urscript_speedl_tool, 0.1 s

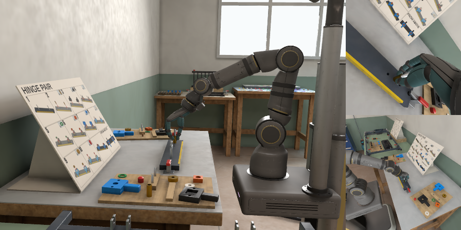R 13 282 1174, 3 100 -1, -100 3 6, 4, tips 12 31 105, 20 47 105, 6 48 105. Base. Camera 327, 0 17 99, 100 -2 0

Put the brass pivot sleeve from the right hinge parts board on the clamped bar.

speedl(in_tool([0.000, 0.000, 0.000, 0.00, 0.00, 0.00]), a=5)
rq_move(255)
set_thumb([0.000, 0.000, 0.000])
set_index([0.000, 0.000, 0.000])
set_middle([0.000, 0.000, 0.000])
set_base([0.000, 0.000, 0.00])
